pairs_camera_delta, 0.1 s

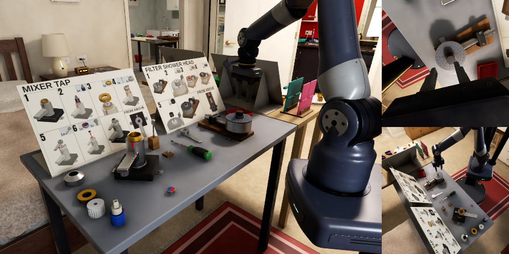R 207 -116 1020, -2 92 40, -56 -34 75, 44. Base. Camera 1271, 1 -92 -40

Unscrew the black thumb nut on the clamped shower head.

position x=-2 y=+1 z=+6 rotation rx=-0.5 ry=+22.2 rz=+9.8 | base forward=+0 left=+0 turn_left=+0.0
